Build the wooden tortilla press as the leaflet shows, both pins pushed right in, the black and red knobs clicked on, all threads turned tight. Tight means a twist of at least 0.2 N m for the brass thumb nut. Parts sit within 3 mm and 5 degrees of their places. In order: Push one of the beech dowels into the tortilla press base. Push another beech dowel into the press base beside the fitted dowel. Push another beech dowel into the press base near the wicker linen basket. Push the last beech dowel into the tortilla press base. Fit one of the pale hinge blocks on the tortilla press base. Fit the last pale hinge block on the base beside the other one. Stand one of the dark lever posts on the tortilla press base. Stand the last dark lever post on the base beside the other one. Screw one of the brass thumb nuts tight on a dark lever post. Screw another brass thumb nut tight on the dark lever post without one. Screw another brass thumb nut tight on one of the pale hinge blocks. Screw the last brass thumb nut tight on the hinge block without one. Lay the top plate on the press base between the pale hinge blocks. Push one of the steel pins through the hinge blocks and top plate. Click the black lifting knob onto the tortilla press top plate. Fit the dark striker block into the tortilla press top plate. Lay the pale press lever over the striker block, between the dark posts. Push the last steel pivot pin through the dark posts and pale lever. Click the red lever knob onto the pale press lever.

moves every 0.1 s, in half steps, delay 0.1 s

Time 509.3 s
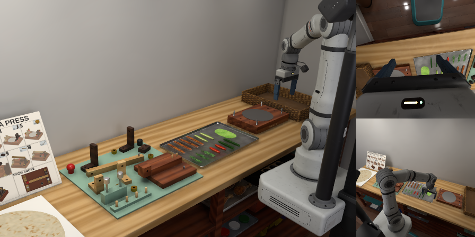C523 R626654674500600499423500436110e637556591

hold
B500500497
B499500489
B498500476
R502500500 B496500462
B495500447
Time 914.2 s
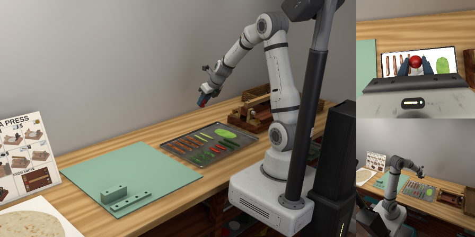C523 R538676703466587536574501568032e590564618

R610496572500524498500
R608496572500524498500
R608496572500524498500
R610496572500526500500
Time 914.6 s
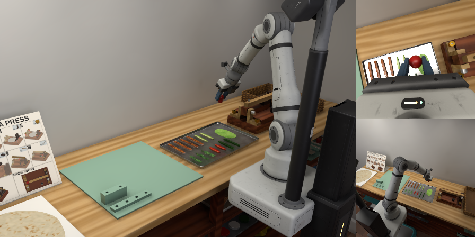C523 R562675719473587541584501554032e597566624

R610496572502528500500
R608496572502528498500
R604500567500526498500
R593502561500524500500
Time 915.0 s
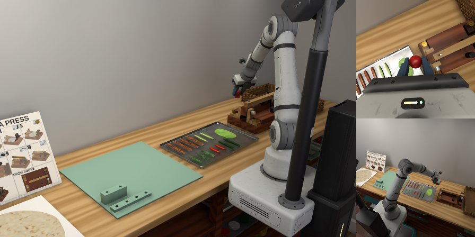C523 R586674734482587546593501536032e604569632

R566504543502518500500
R535508524502510500500
R515510509
R504508502
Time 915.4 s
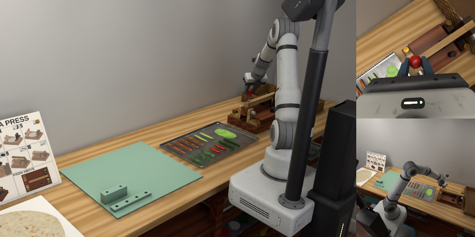C523 R600675744488587548597501524032e608573638

R500504500
hold
hold
hold
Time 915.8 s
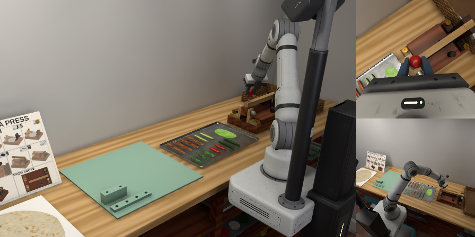C523 R601676744488587549597501523032e608573639

R498506500
R498516502500500498500
R498522502
R498522500
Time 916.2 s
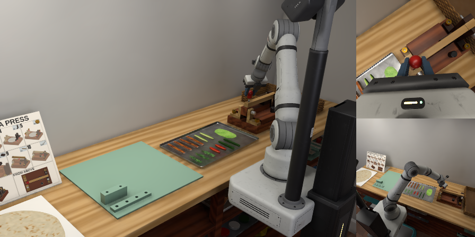C523 R601679745489587549597500523032e608574640

R500518500
R500512500
R500508500
hold
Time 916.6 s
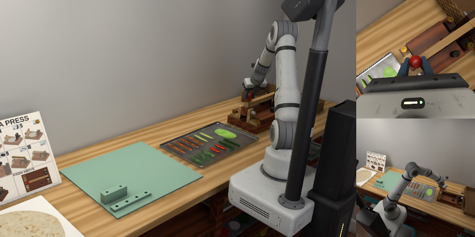C523 R600682745489587548597500523032e608575642

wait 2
R500502500
R500504500500500500513
R500504500
hold
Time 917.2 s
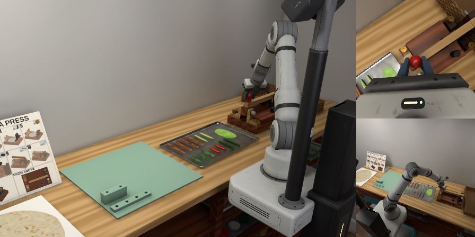C523 R600683745489587548597500523032e608576642

hold
hold
hold
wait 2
R500482500
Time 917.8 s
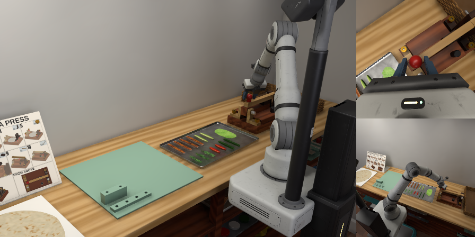C523 R600683745489587548597500523045e608576642

R500464500
R498448500494500500500
R494444500486498499500
R490466503470496496500
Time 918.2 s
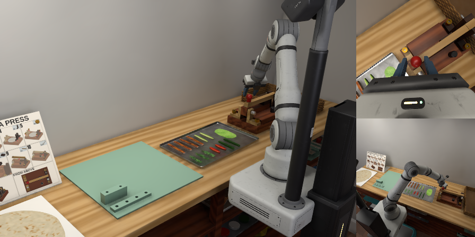C523 R600676745488587547597500523045e608574640

R492492502456496492500
R500508500447498489500
R508508494449502487500
R509506489463504488500
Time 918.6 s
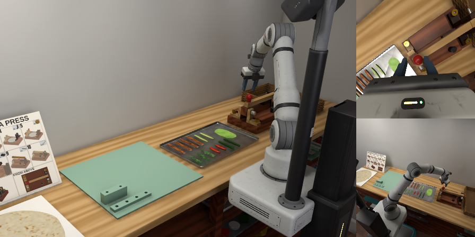C523 R599673745493598519597502525045e606580648

R509506489477502489500
hold
R502502498496500498500
hold
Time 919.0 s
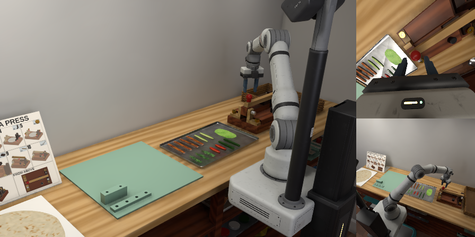C523 R601674744500600500597500524045e605587655

hold
hold
hold
R500506500
R500512502500502502460
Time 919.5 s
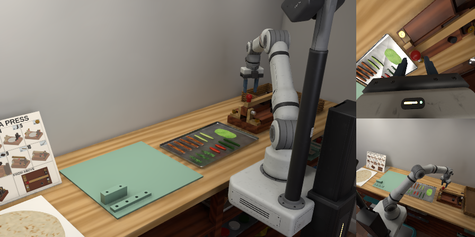C523 R601674743501600499597500524045e605587655

R500510500500502502460
R500502500500500500460
hold
R498500500500500500464
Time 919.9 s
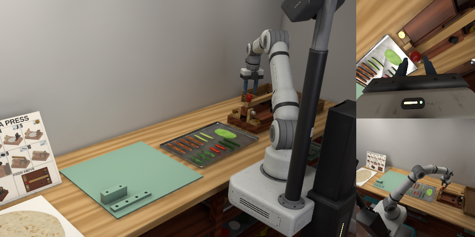C523 R601676744500600500597500523036e605588656

R500500500
hold
hold
hold
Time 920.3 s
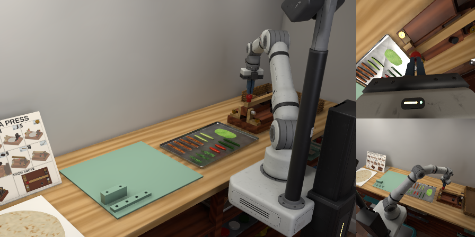C523 R601676744500600500597500523000e605588656

hold
R500502500
R500512500
R500524500
R500530500
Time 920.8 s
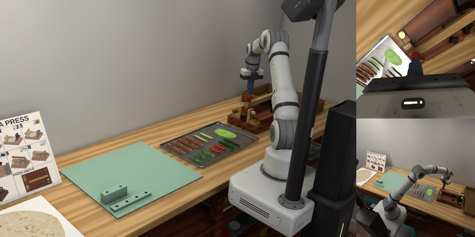C523 R601677744500600500597500523000e605588656

R500534500
R500536500
R500534500
R500520500
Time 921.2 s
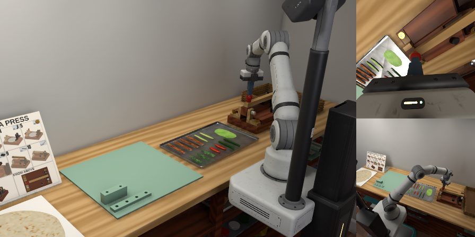C523 R601677744500600501597500523000e605588656

R500506500
R500502500
hold
hold
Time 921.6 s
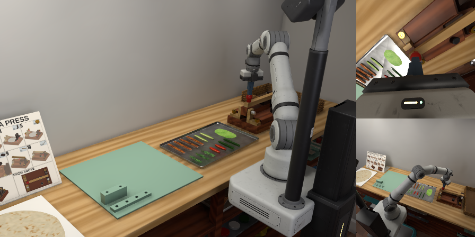C523 R601677744500600500597500523000e605588656

R500488500
R502472498500500500540
R509446489500500500540
R519428479500500500540
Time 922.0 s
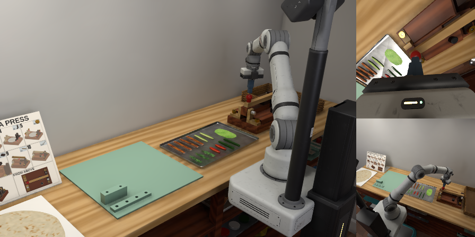C523 R601674743500600499597500523000e605587655

R528418468500500500540
R534420462500500500540
R530436466500500500540
R523458477500500500540
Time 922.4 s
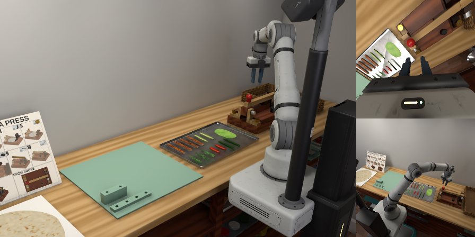C523 R607657737500600500597500523031e608579647

R509482489500500500540
R502494498500500500536
hold
hold
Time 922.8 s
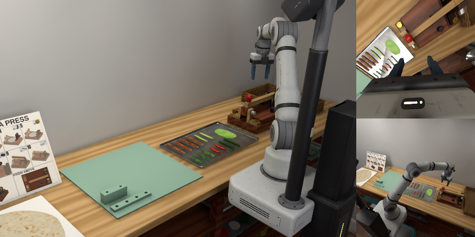C523 R609653734500600500597500523067e609576643

hold
hold
hold
hold
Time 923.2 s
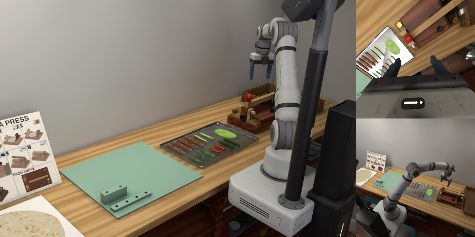C523 R609653734500600500597500523080e609576643

hold
hold
hold
hold
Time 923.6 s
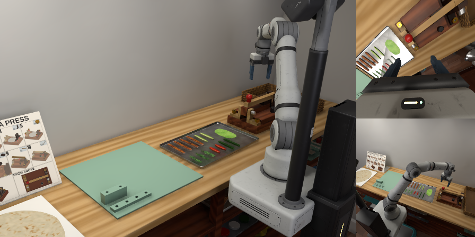C523 R609653734500600500597500523080e609576643

hold
hold
hold
hold
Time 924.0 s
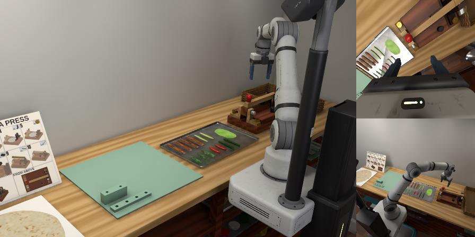C523 R609653734500600500597500523080e609576643

done
